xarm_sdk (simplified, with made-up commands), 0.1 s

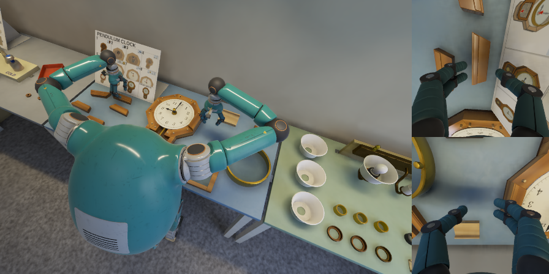R 406 -219 132, 0 0 -100, 7 100 0, 47, tips 0 -32 146, 12 32 147, -12 32 147. L 509 360 63, 0 0 -100, 99 -13 0, 51, tips 0 36 145, 12 -31 146, -12 -32 146. Base. Camera -227 -301 907, 56 9 -82, 26 -96 7
right.set_servo_cartesian([406.4, -218.6, 132.5, 179.8, 0.2, 175.9])
right.set_gripper_position(319)
right.move_thumb(0.0, -32.4, 145.5)
right.move_index(11.5, 31.9, 146.6)
right.move_middle(-11.5, 32.0, 146.6)
left.set_servo_cartesian([509.2, 360.4, 63.4, 179.8, -0.3, 82.6])
left.set_gripper_position(343)
left.move_thumb(0.0, 36.4, 145.2)
left.move_index(11.5, -31.4, 146.4)
left.move_middle(-11.5, -31.7, 146.3)
base.move(0.0, 0.0, 0.0)

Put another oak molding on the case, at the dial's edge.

right.set_servo_cartesian([387.4, -263.9, 156.3, 180.0, -0.3, 178.4])
right.set_gripper_position(320)
right.move_thumb(0.0, -33.2, 145.5)
right.move_index(11.5, 32.3, 146.5)
right.move_middle(-11.5, 32.5, 146.6)
left.set_servo_cartesian([509.1, 360.4, 63.3, 179.8, -0.3, 82.6])
left.set_gripper_position(352)
left.move_thumb(0.0, 35.0, 145.1)
left.move_index(11.5, -33.5, 146.7)
left.move_middle(-11.5, -33.9, 146.6)
base.move(-0.1, -0.2, 0.0)
